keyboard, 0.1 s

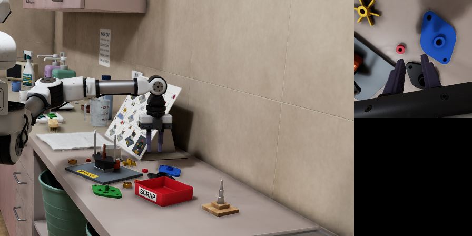R -54 434 1786, 1 100 1, 97 -2 24, 28. Base. Camera 1434, 1 18 98, 100 -6 0

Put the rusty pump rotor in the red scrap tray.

> a22 r7 s7 e3 x6
